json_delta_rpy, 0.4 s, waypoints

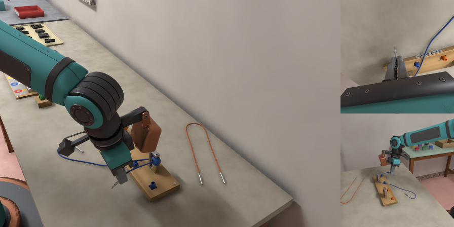R 515 -207 57, 20 8 -98, -32 95 1, 4. Camera 485 -712 566, 22 81 -55, 97 -21 7

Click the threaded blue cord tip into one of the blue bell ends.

{"arm": {"position": {"x": 38.6, "y": -7.0, "z": 22.4}, "rotation": {"roll": 11.5, "pitch": -29.8, "yaw": -0.4}, "grip": 0.00}}
